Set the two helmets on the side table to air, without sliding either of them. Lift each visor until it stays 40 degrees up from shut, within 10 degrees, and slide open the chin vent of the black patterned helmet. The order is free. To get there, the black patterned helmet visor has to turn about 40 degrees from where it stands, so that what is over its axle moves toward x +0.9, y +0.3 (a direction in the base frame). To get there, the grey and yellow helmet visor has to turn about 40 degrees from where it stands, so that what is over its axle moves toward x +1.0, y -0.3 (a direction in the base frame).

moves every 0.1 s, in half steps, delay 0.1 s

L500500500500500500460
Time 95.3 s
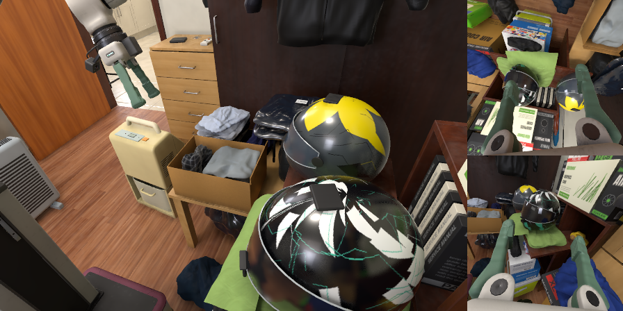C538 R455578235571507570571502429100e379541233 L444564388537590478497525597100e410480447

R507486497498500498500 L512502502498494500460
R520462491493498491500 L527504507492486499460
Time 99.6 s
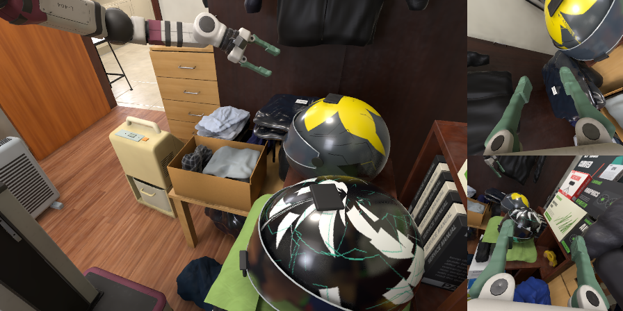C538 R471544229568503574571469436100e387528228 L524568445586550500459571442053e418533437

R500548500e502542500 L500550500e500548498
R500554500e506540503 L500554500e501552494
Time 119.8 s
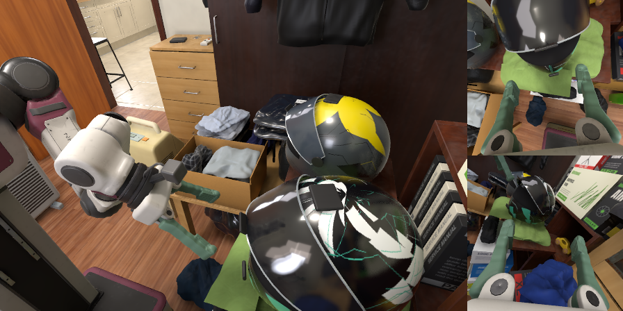C538 R471591229568503574571469436100e387575228 L485591319572570500500500400100e419601347

done
